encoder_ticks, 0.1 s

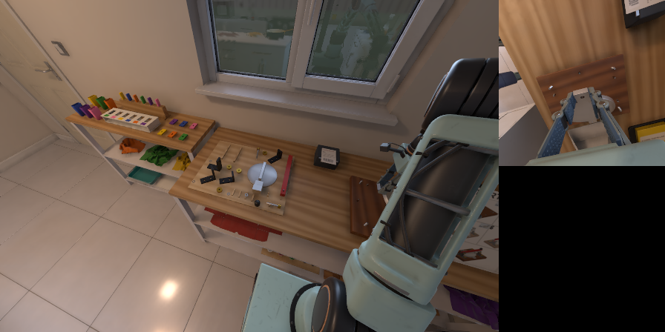R joints 8 39 -22 89 15 54 57, 536 -221 174, 0 -2 -100, 100 -3 0, 32. Torso joints 396. Base. Camera -5 160 730, 62 22 -75, 33 -94 0
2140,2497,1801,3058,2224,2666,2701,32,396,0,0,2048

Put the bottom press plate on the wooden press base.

2136,2505,1811,3070,2236,2652,2704,0,396,0,0,2048
